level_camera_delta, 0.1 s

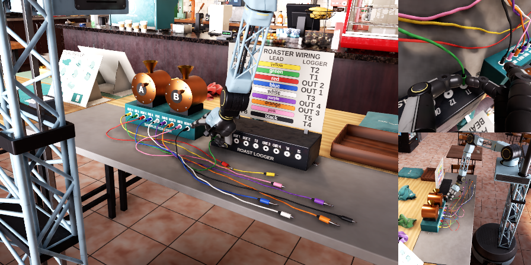R 76 532 1319, -19 77 61, -68 -55 49, 3, tips 0 -16 159, 30 95 176, 0 11 160, -30 94 176. Base. Camera 586, 1 36 93, 100 -3 0

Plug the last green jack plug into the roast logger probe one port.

R501499501500500500497t500518488i500500500m500475483 B500500500
